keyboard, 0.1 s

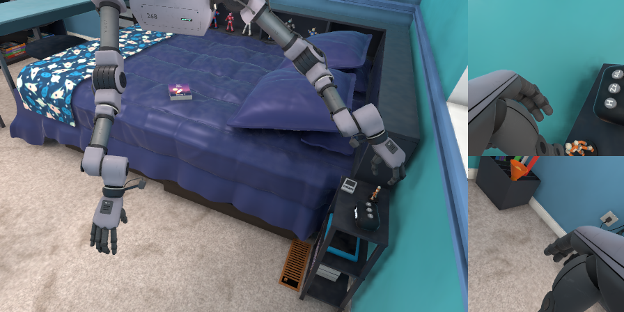R -313 835 587, 0 100 0, -10 0 -100, 96, tips 15 -12 123, 26 105 124, 5 106 125, -16 106 122, -40 102 103. L 563 664 750, 22 97 10, -65 7 76, 40, tips 15 -19 125, 23 -74 125, 5 -75 125, -11 -40 66, -27 -37 60. Base. Camera 810, 5 63 77, 100 -7 0

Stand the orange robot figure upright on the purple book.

L> f1 x1 thumb 0 -1 -1
